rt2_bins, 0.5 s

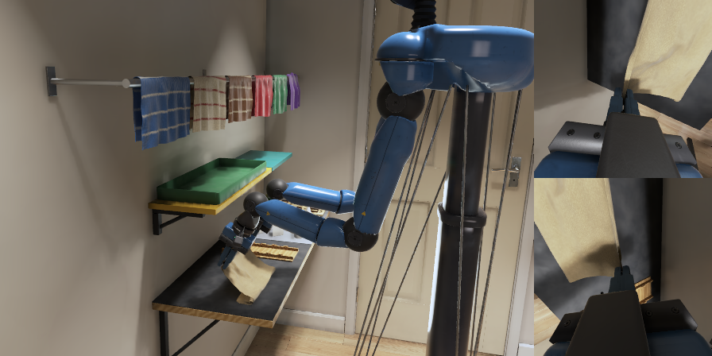R 559 -95 877, 46 -1 -89, 89 -2 46, 2. L 570 128 884, 46 -1 -89, -89 1 -46, 8. Base. Camera 106 1441 1468, 24 -95 -22, -97 -25 2

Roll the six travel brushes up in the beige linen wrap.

0 142 127 107 128 117 128 255 143 128 104 129 117 128 238 128 128 128
